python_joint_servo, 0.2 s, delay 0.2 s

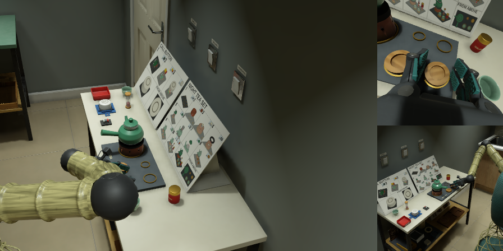R joints 119 46 49 142 34 83 118, 640 -189 50, 80 -16 -58, -20 -98 0, 63. Torso joints 489. Base. Camera 125 -1215 1099, 51 65 -57, 82 -57 7
arm.servo_j([2.082, 0.810, 0.860, 2.481, 0.591, 1.441, 2.057])
arm.gripper.move(0.063)
torso.move(0.489)
base.move(0.000, 0.000, 0.000)

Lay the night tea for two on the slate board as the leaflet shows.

arm.servo_j([2.093, 0.814, 0.865, 2.483, 0.603, 1.439, 2.050])
arm.gripper.move(0.070)
